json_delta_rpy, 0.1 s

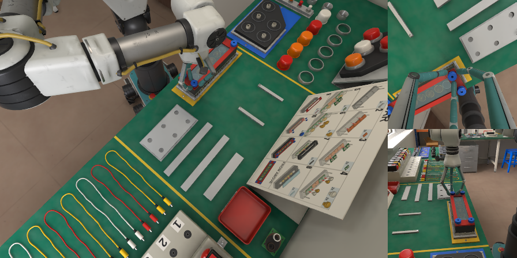R 398 60 862, 0 0 -100, -65 -76 0, 29, tips 0 -21 200, 19 8 199, -15 14 199. Base. Camera 756 -139 1483, -31 17 -93, 50 87 -1

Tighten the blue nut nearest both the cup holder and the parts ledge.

{"arm": {"position": {"x": -0.2, "y": -0.3, "z": 0.2}, "rotation": {"roll": -0.4, "pitch": -0.1, "yaw": 2.9}, "grip": 0.18, "middle": {"middle_x": -0.1, "middle_y": -1.0, "middle_z": 1.0}}}
